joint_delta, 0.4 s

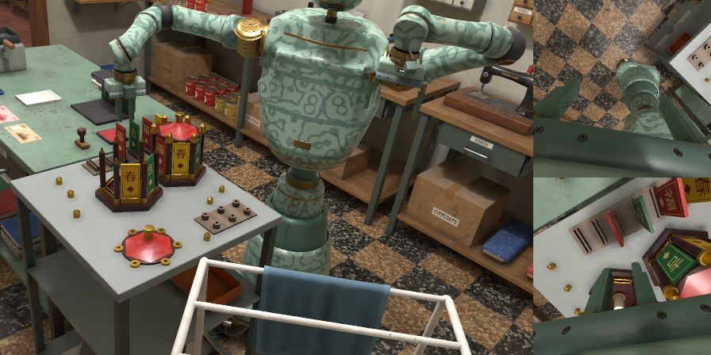R joints 66 96 -70 107 120 -97 -10, 338 -528 183, -1 0 -100, -77 64 1, 27. L joints 147 54 -114 120 162 -114 99, 353 239 408, 0 0 -100, 0 -100 0, 110. Torso joints 369. Base. Camera 1612 238 852, -85 -20 -50, -30 95 13

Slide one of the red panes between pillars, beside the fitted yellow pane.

R482546444475473596270500 B500500500
